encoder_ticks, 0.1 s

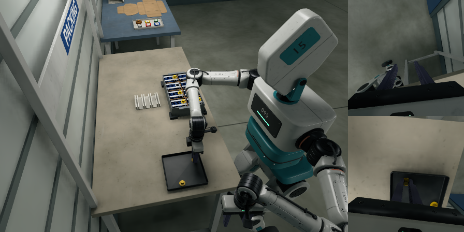R joints 89 26 -96 103 -93 84 86, 424 -72 25, 0 0 -100, 16 99 0, 17. L joints 88 65 -72 111 95 -105 -58, 411 318 145, 0 0 -100, 97 -25 0, 60. Torso joints 319. Base. Camera 714 596 1038, -19 -69 -70, -96 28 -1
3057,2341,960,3216,994,3007,3031,17,3050,2787,1224,3312,3128,852,1387,60,319,0,0,2048

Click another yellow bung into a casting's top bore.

3055,2340,959,3215,993,3006,3030,0,3050,2787,1224,3310,3128,853,1387,60,319,0,0,2048
